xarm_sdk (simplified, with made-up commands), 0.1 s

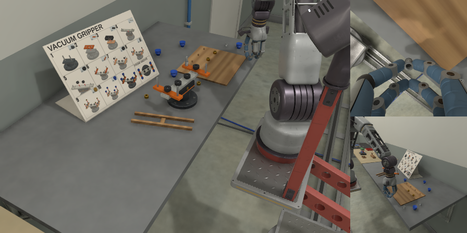R 539 -445 66, 0 0 -100, 71 -71 0, 8, tips 19 -12 146, 18 13 146, -18 6 145, -18 -6 145. Base. Camera 270 809 750, 36 -67 -65, -88 -47 0
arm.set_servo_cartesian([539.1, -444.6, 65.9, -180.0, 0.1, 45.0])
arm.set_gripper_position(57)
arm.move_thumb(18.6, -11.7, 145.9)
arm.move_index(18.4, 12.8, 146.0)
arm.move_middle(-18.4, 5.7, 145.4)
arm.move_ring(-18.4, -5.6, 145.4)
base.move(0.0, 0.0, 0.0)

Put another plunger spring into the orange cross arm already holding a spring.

arm.set_servo_cartesian([541.2, -440.1, 67.9, -180.0, 0.0, 45.0])
arm.set_gripper_position(0)
arm.move_thumb(18.6, -3.4, 142.3)
arm.move_index(18.4, 0.6, 140.4)
arm.move_middle(-18.4, -5.1, 140.0)
arm.move_ring(-18.4, 5.2, 139.9)
base.move(0.0, -0.2, 0.0)
